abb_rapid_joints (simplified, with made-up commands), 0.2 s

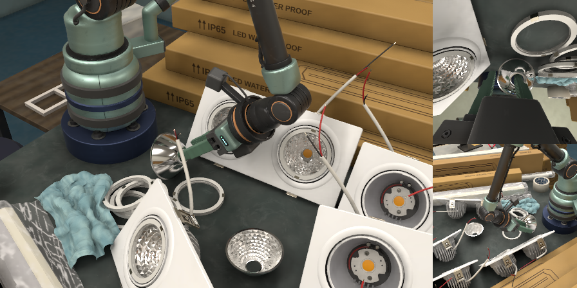R joints -28 40 118 70 0, 168 89 51, -65 -34 -68, 46 -89 0, 33. Camera 762 -181 581, -69 37 -62, 47 88 0
MoveAbsJ [-27.8,39.7,117.6,69.9,0.2], v10, fine, tool0;
g_MoveTo 33.2;

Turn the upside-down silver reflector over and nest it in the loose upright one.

MoveAbsJ [-27.8,39.5,117.5,70.3,0.2], v10, fine, tool0;
